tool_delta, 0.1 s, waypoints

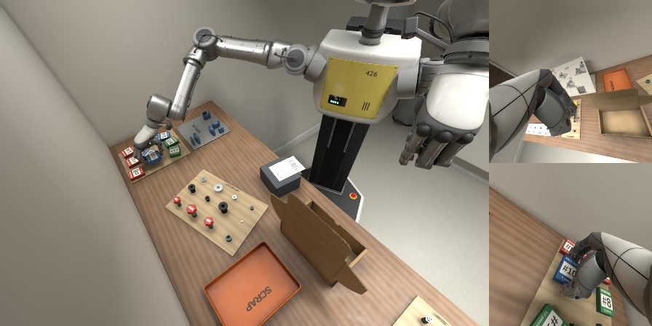R -450 690 663, 0 100 0, -84 0 -55, 55, tips 13 15 134, 26 87 135, 6 87 135, -11 43 69. L 254 307 259, 0 100 0, 47 0 88, 0, tips 23 -48 86, 18 -52 135, 6 -47 80, -11 -44 72. Base. Camera 748, -6 75 65, 100 8 0

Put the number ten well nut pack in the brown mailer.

R500499471500500500485t501514498i499492499m500493499r500500498 L499500500500500500500t500500500i500500500m500500500r500500500 B500500500
